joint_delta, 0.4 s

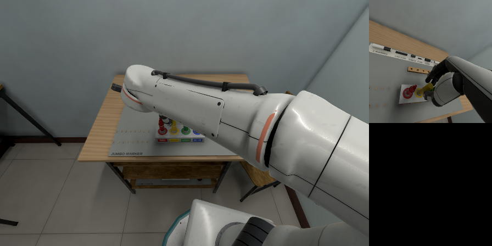R joints -59 -9 118 -62 73 69, 401 328 962, 3 2 -100, 98 -22 3, 26, tips 21 43 176, 34 90 178, 9 90 178, -14 57 89, -31 56 81. Torso joints 374. Camera 14 177 1435, 61 16 -77, 26 -97 0

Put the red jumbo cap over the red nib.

R527486453512539417501t500500500i500500500m501500500r500500505l501500503
